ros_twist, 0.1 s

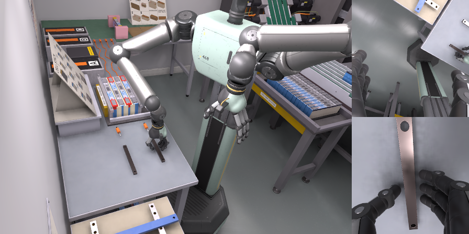R 326 -124 19, -5 2 -100, -91 42 5, 29, tips 0 -24 145, 23 22 147, 0 22 147, -23 22 147. L 423 247 466, 0 0 -100, 0 -100 0, 126, tips 0 76 145, 23 -74 147, 0 -74 147, -23 -74 147. Base. Camera 1107 531 1039, -64 -46 -62, -66 75 12

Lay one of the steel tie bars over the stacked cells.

right_twist: {linear: {x: 0.000, y: 0.000, z: 0.000}, angular: {x: 0.00, y: 0.00, z: 0.00}}
right_gripper: {position: 0.021}
right_thumb: {thumb_x: 0.000, thumb_y: 0.020, thumb_z: 0.004}
right_index: {index_x: 0.000, index_y: -0.025, index_z: 0.000}
right_middle: {middle_x: 0.000, middle_y: -0.030, middle_z: 0.000}
right_ring: {ring_x: 0.000, ring_y: -0.028, ring_z: 0.000}
left_twist: {linear: {x: 0.000, y: 0.000, z: 0.000}, angular: {x: 0.00, y: 0.00, z: 0.00}}
left_gripper: {position: 0.126}
left_thumb: {thumb_x: 0.000, thumb_y: 0.000, thumb_z: 0.000}
left_index: {index_x: 0.000, index_y: 0.000, index_z: 0.000}
left_middle: {middle_x: 0.000, middle_y: 0.000, middle_z: 0.000}
left_ring: {ring_x: 0.000, ring_y: 0.000, ring_z: 0.000}
cmd_vel: {linear: {x: 0.000, y: 0.000}, angular: {z: 0.00}}
